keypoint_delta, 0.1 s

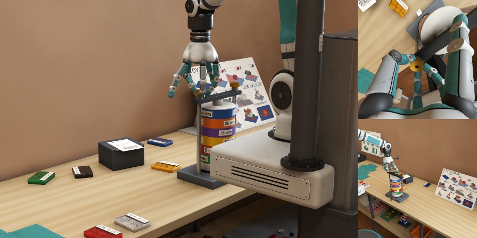R 63 356 1732, 0 100 0, 69 -1 -72, 24, tips 0 -21 145, 99 -32 140, 10 16 145, -11 17 146, -89 -29 145. Base. Camera 646, 0 25 97, 100 0 0

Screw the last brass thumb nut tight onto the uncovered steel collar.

R500500499494499502503500499t500499500i501500500m500501500r499500500l500500500 B500500500
